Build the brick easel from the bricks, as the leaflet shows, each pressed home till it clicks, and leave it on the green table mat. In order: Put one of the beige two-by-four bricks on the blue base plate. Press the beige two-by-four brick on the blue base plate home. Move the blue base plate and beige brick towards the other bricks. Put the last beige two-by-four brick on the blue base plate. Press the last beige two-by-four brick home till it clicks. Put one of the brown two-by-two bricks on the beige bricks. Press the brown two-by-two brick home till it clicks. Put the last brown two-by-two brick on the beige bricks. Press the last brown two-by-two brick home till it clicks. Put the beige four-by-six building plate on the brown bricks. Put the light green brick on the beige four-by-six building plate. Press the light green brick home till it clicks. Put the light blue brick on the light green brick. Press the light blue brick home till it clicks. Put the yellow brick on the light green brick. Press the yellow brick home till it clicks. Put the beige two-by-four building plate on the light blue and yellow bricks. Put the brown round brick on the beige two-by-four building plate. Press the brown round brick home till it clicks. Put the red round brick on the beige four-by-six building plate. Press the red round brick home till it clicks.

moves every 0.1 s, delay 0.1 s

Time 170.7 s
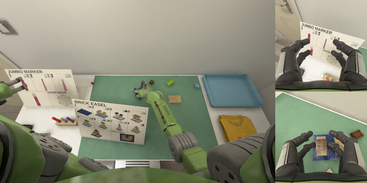C561 R505707368463567564587500550042t518471647i518529647m482525645r482476645e546635258 L347632331473557577594500533062t518539647i518461647m482461647r482539647e432614250 E500560

hold
hold
R500493499m500501500
R501487499
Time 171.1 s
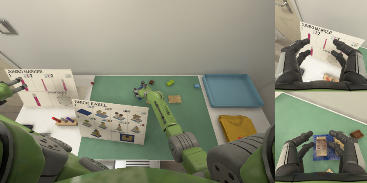C561 R505707368463567564587500550042t518471647i518529647m482529647r482471647e546635258 L347633331473557577594500533062t518539647i518461647m482461647r482539647e432614250 E500560

R501482499
R502482500
R507488503
R513495506
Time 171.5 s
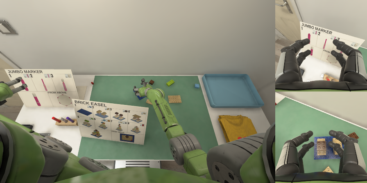C561 R506700368463567565587500550042t518471647i518529647m482529647r482471647e547634257 L347633331473557577594500533062t518539647i518461647m482461647r482539647e432614251 E500560

R515501507
R515504507
R510506505
R504507501
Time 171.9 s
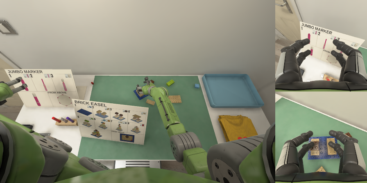C561 R511701371463567564587500550042t518471647i518529647m482529647r482471647e548634258 L347633331473557577594500533062t518539647i518461647m482461647r482539647e432614250 E500560

R501508498
R501509497
R502512496
R502515495
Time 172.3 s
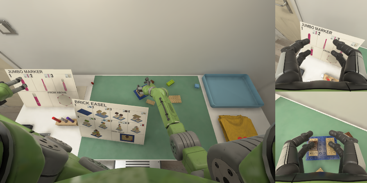C561 R512704372463566565587501549042t518471647i518529647m482529647r482471646e548635260 L347633331473557577594500533062t518539647i518461647m482461647r482539647e432614251 E500560

R503517494
R503519494499500498500
Rr500499502
hold
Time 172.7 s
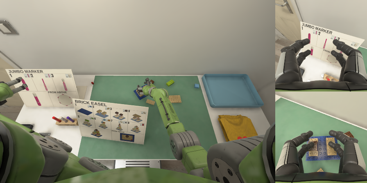C560 R512704373462565566587501549042t518471647i518529647m482529647r482471645e548635262 L347633332473557577594500533062t518539647i518461647m482461647r482539647e432615252 E500560

R502512496r500499503
R501505497
R501499498
R501493498r500498502
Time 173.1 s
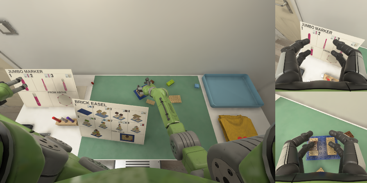C561 R512704372463567565587501549042t518471647i518529647m482529647r482472646e548635260 L347633331473557577594500533062t518539647i518461647m482461647r482539647e432614251 E500560

R500487490
R499483480
R499486469r500501499
R499490465
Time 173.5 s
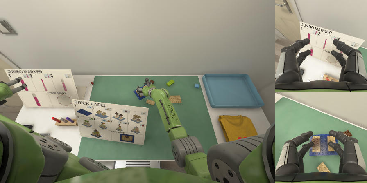C561 R511699366464567565587500549042t518471647i518529647m482529647r482470648e548634254 L347632331473557577594500533062t518539647i518461647m482461647r482539647e432614250 E500560

R499495476
hold
R500500500
hold
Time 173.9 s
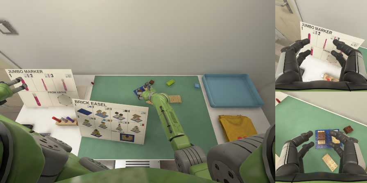C560 R511697359464567565587500549042t518471647i518529647m482529647r482471647e550633246 L347632331473557577594500533062t518539647i518461647m482461647r482539647e432614251 E500560

B501499500
B508494500
B519485501
B528476502
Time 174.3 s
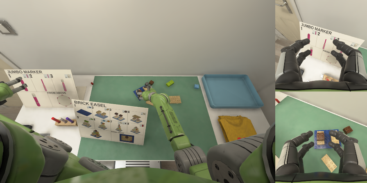C560 R512697359464567565587499549042t518471647i518529647m482529647r482471647e551633246 L347633332473557578594499533062t518539647i518461647m482461647r482539647e433615251 E500560

B532473502
B528477501
B517486500
hold
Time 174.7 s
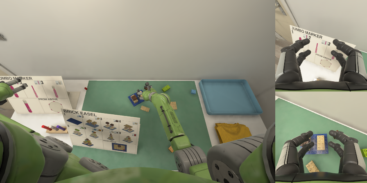C561 R510698357463567564587501549042t518471647i518529647m482529647r482471647e547633242 L346632330472558577594501533062t518539647i518461647m482461647r482539647e429614247 E500560

hold
hold
hold
hold
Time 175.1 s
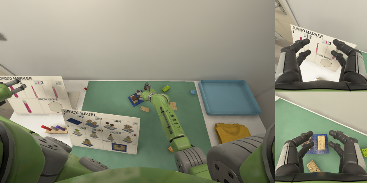C560 R511696358464567565587499549042t518471647i518529647m482529647r482471647e552633246 L347632331473557578594499534062t518539647i518461647m482461647r482539647e434615252 E500560

hold
R504502503
hold
hold
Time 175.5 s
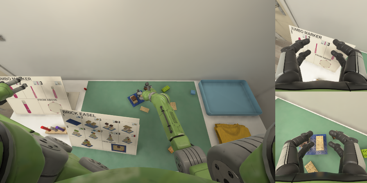C561 R511697358463567565587500549042t518471647i518529647m482529647r482471647e549633244 L347632331472557577594500533062t518539647i518461647m482461647r482539647e432614250 E500560

hold
R502494505500496500500t500499500i500501500m500501500r500499500
R507491514500492500500
R510488523500487500500
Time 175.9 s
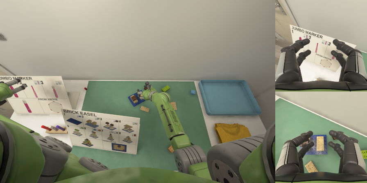C560 R512696360461567563585500553043t518470647i518530647m482530647r482470647e550633247 L347633331473557577594500533062t518539647i518461647m482461647r482539647e433615251 E500560

R512490526500484500500
R512496529500482500500
R512507528500482500500
R511516526500484500500
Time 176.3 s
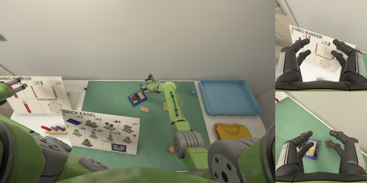C561 R515694371447567553570499571044t518470647i518530647m482530647r482470647e550633260 L347633331473557577594500533062t518539647i518461647m482461647r482539647e432614250 E500560

R510522521500487500500 L501499499
R506522512500492500500
R503519504
R502512499
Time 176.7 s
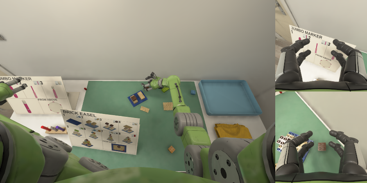C561 R518703378439566543558500582044t518470647i518530647m482530647r482470647e553631278 L347633331473557577594500533062t518539647i518461647m482461647r482539647e432614250 E500560

R501503498
hold
hold
R501510500
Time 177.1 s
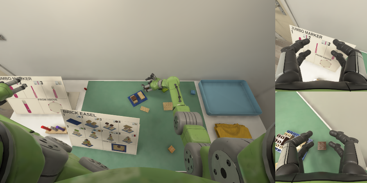C561 R518705378439567544558500581044t518470647i518530647m482530647r482470647e553631280 L347632331473557577594500533062t518539647i518461647m482461647r482539647e432614250 E500560

R501519501499502500500
R501521500
R501517500
R501510499
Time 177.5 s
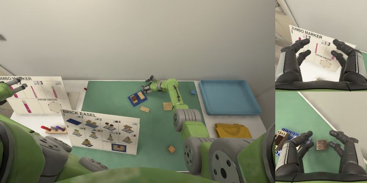C561 R518712378440567544559501580044t518470647i518530647m482530647r482470647e553631283 L347633331473557577594500533062t518539647i518461647m482461647r482539647e432614250 E500560

hold
hold
hold
Rt500503500i500497500m500497500r500504500
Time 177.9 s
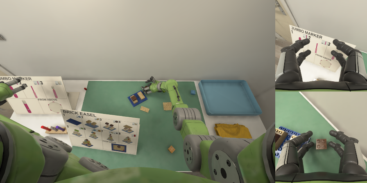C561 R518714378440567544560500580044t518470647i518530647m482530647r482470647e553632285 L347632331473557577594500533062t518539647i518461647m482461647r482539647e432614250 E500560

Rt500505500i500495500m500495500r500506500
Rt500505500i500495500m500495500
Rt500505500i500495500m500495500r500506500
Rt500505500i500495500m500495500
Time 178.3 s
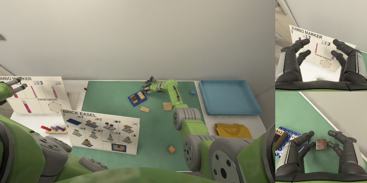C561 R518714378440567544560500580034t518475647i518526647m482526647r482475647e553632285 L347633331473557577594500533062t518539647i518461647m482461647r482539647e432614250 E500560

Rt500504499i500495499m500494499r500506498
Rt500511496i500484495m500483494r500517494
Rt501500500i500499500m500498500r500501500
Rt500497501m500498500
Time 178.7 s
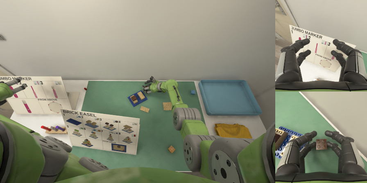C561 R518714378440567544560500580014t518484644i518515644m482522646r482479646e553632285 L347632331473557577594500533062t518539647i518461647m482461647r482539647e432614250 E500560

R501496499t500495502r500501500
R501491499
R500485499m500497499
R500481499m500496499r500503499
